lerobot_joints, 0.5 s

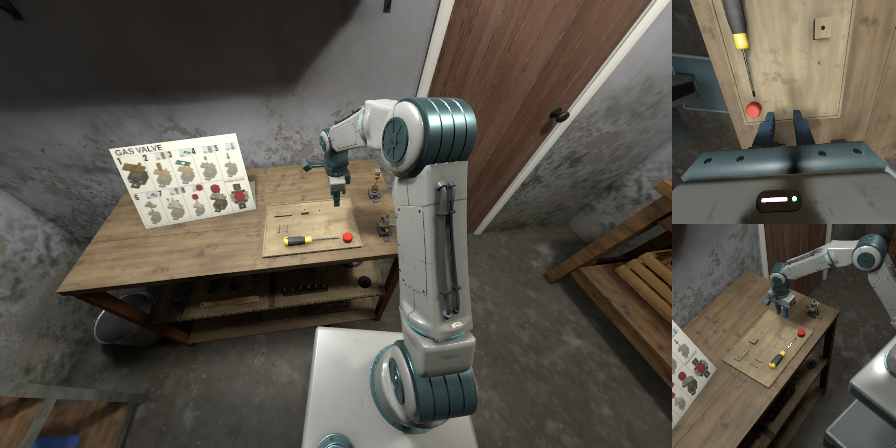R joints -11 33 14 92 -10 56 -73, 569 195 144, 0 -1 -100, 98 19 0, 26. Torso joints 524. Camera 1 156 691, 64 4 -77, 7 -100 0
{"j1.pos": -11.2, "j2.pos": 33.1, "j3.pos": 14.0, "j4.pos": 92.0, "j5.pos": -9.7, "j6.pos": 56.2, "j7.pos": -72.7, "grip.pos": 23, "t1.pos": 523.9}

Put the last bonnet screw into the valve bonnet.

{"j1.pos": -24.2, "j2.pos": 45.2, "j3.pos": 12.6, "j4.pos": 73.6, "j5.pos": -10.5, "j6.pos": 62.3, "j7.pos": -63.0, "grip.pos": 23, "t1.pos": 524.3}
